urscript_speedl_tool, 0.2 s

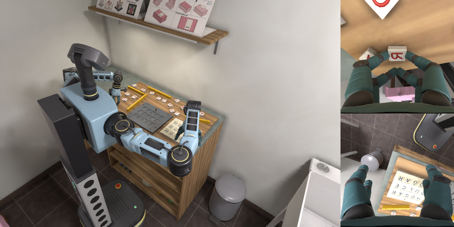R 141 804 759, 0 100 0, -96 0 27, 112, tips 19 -66 131, 19 66 131, -19 66 131, -19 -66 131. L -388 932 1225, -24 96 -17, 56 -1 -83, 27, tips 19 22 130, 19 -22 131, -19 -5 125, -19 5 125. Base. Camera 967, 3 64 77, 100 -5 0

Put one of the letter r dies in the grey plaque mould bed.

speedl(in_tool([0.000, 0.000, 0.000, 0.00, 0.00, 0.00]), a=5) # right
rq_move(0) # right
set_thumb([0.000, 0.000, 0.000]) # right
set_index([0.000, 0.000, 0.000]) # right
set_middle([0.000, 0.000, 0.000]) # right
set_ring([0.000, 0.000, 0.000]) # right
speedl(in_tool([-0.012, 0.010, -0.050, 0.01, 0.00, 0.04]), a=5) # left
rq_move(227) # left
set_thumb([0.000, 0.000, 0.000]) # left
set_index([0.000, 0.006, -0.003]) # left
set_middle([0.000, -0.002, 0.005]) # left
set_ring([0.000, 0.000, 0.000]) # left
set_base([0.000, 0.000, 0.00])
